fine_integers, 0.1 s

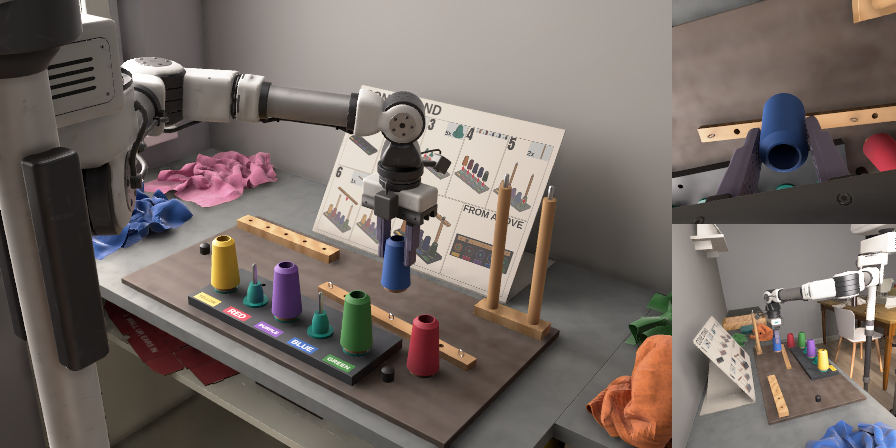R 754 -51 120, 1 0 -100, -1 -100 0, 39. Base. Camera -161 -653 687, 71 56 -43, 63 -78 1
75370,-5125,12003,31407,-209,206,3906,0,0,0

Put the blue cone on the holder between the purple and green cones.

70382,-4040,14354,31409,-204,78,3561,4,1,0
